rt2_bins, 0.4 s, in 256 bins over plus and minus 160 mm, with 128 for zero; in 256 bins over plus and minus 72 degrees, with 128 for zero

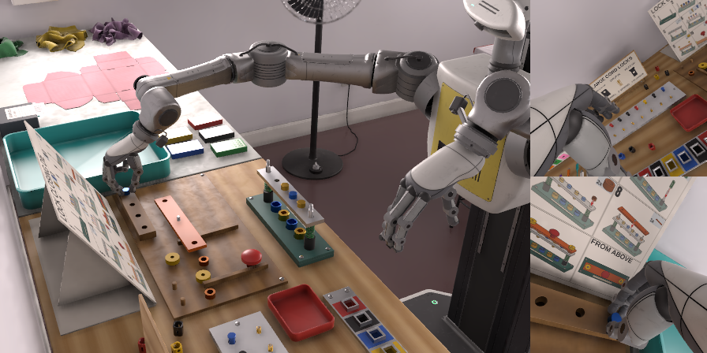R 834 -401 37, 0 1 -100, 96 -28 0, 12, tips 16 35 134, 25 62 136, 7 64 135, -11 44 68. L 518 319 296, 0 0 -100, -100 0 0, 104, tips 9 10 133, 25 -112 135, 7 -113 135, -11 -113 131. Base. Camera 1088 926 882, -37 -76 -53, -90 44 0

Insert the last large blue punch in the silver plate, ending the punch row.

0 128 128 139 128 128 128 255 128 130 128 128 127 127 128 126 127 128 128 125 128 128 128 128 128 128 0 128 128 128 128 128 128 128 128 128 128 128 128 128 128 128
